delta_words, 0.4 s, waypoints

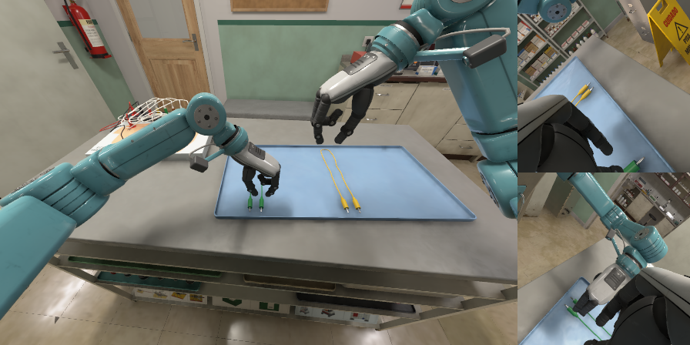R 138 178 290, 1 100 -2, -100 1 0, 10, tips 15 29 124, 15 65 126, 6 43 74. L 8 331 283, -1 100 0, -100 -1 5, 8, tips 15 -31 124, 16 -63 126, 6 -44 74. Base. Head 0 43. Camera 390, 0 68 73, 100 0 0

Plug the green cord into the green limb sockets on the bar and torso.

R right 0 close 1t500500500i500500500m500500500 L down 41 near 7 tipaway 0 open 1t500500500i500500500m500500500 B500500500 E501500
